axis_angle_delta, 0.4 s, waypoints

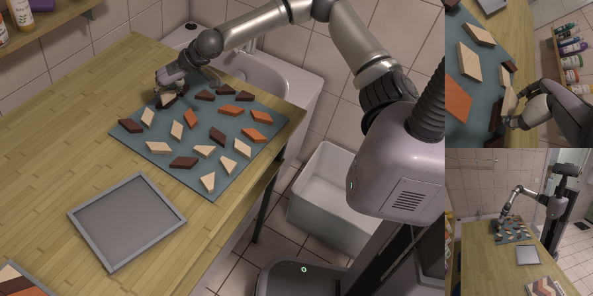R 593 -260 869, 17 -27 -95, 86 51 1, 26, tips 12 11 105, 13 62 105, 5 37 55, -9 35 49. Base. Camera 350 564 1618, 6 -66 -75, -98 -18 8

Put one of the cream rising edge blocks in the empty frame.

position: 3.4 14.8 0.0; rotation: 0.11 -0.09 0.99 8.5; gripper: 1.1; thumb: 0.0 1.2 -0.1; index: 0.1 -1.1 -0.2; middle: 0.0 0.0 -0.1; ring: 0.0 0.1 -0.2
base: 0.0 0.0 0.0
